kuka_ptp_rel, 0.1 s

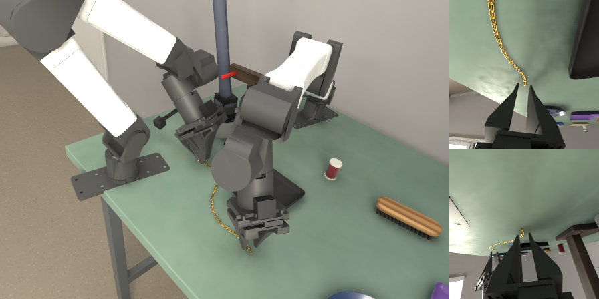R joints 101 -29 154 42 129 67, 104 -123 817, 59 30 -75, -48 88 -2, 19. L joints 62 63 33 65 111 39, 346 -172 818, 45 -10 -89, 33 94 6, 21. Camera 573 -445 1279, -62 50 -60, 55 82 12

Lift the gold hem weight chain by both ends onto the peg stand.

R: PTP_REL {A1 0.05, A2 -0.16, A3 0.13, A4 -0.21, A5 0.04, A6 -0.47}
L: PTP_REL {A1 0.00, A2 -0.50, A3 1.01, A4 -0.70, A5 0.01, A6 -0.02}
